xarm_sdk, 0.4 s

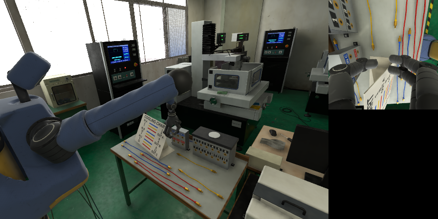R 804 -235 1087, -1 0 -100, -99 12 1, 24, tips 0 -24 159, 15 23 160, -15 23 160. Base. Camera -15 -938 1787, 67 63 -40, 66 -74 -7
arm.set_servo_cartesian([803.7, -235.0, 1086.9, 179.3, -0.1, -97.1])
arm.set_gripper_position(136)
arm.move_thumb(0.0, -24.2, 158.7)
arm.move_index(15.2, 22.6, 160.1)
arm.move_middle(-15.2, 22.6, 160.1)
base.move(0.0, 0.0, 0.0)

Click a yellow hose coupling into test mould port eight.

arm.set_servo_cartesian([816.6, -241.0, 1010.6, 179.9, 0.3, -91.1])
arm.set_gripper_position(137)
arm.move_thumb(0.0, -24.1, 158.9)
arm.move_index(15.2, 23.1, 160.4)
arm.move_middle(-15.2, 23.2, 160.4)
